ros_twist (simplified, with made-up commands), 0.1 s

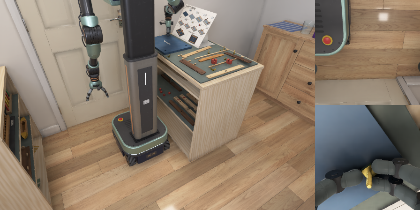R 426 -551 828, -2 -3 -100, 82 -58 0, 8, tips 0 -14 129, 12 13 131, -12 9 131. L 81 284 609, 0 6 -100, 3 100 6, 126, tips 0 75 145, 12 -74 147, -12 -74 147. Base. Camera -1168 478 1480, 68 -39 -62, -49 -87 0

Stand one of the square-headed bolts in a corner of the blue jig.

right_twist: {linear: {x: 0.000, y: 0.000, z: 0.000}, angular: {x: 0.00, y: 0.00, z: 0.00}}
right_gripper: {position: 0.010}
right_thumb: {thumb_x: 0.000, thumb_y: -0.020, thumb_z: 0.005}
right_index: {index_x: 0.000, index_y: 0.020, index_z: 0.005}
right_middle: {middle_x: 0.000, middle_y: 0.015, middle_z: 0.001}
left_twist: {linear: {x: 0.000, y: 0.000, z: 0.000}, angular: {x: 0.00, y: 0.00, z: 0.00}}
left_gripper: {position: 0.126}
left_thumb: {thumb_x: 0.000, thumb_y: 0.000, thumb_z: 0.000}
left_index: {index_x: 0.000, index_y: 0.000, index_z: 0.000}
left_middle: {middle_x: 0.000, middle_y: 0.000, middle_z: 0.000}
cmd_vel: {linear: {x: 0.000, y: 0.000}, angular: {z: 0.00}}
